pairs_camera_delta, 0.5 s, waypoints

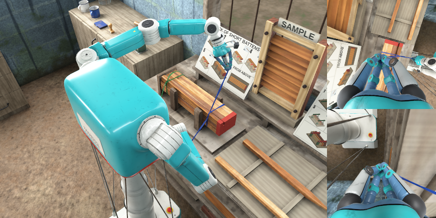R 93 251 1569, 10 67 73, 99 1 -14, 0, tips 0 -4 124, 7 0 128, 0 3 127, -7 0 128. L 307 -200 1413, 41 80 43, 6 45 -89, 0, tips 0 5 125, 7 0 127, 0 -5 127, -6 0 128. Base. Camera 2093, -6 -70 -71

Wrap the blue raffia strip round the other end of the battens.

R: position x=+0 y=+0 z=+0 rotation rx=-0.1 ry=+0.0 rz=+0.0 thumb thumb_x=+0 thumb_y=+17 thumb_z=-11 index index_x=-31 index_y=+0 index_z=-19 middle middle_x=+0 middle_y=-28 middle_z=-17 ring ring_x=+31 ring_y=+0 ring_z=-18 | L: position x=+2 y=-7 z=-4 rotation rx=+0.0 ry=+0.1 rz=+0.0 thumb thumb_x=+0 thumb_y=-19 thumb_z=-12 index index_x=-28 index_y=+0 index_z=-18 middle middle_x=+0 middle_y=+29 middle_z=-17 ring ring_x=+31 ring_y=+0 ring_z=-18 | base forward=+0 left=+0 turn_left=+0.0
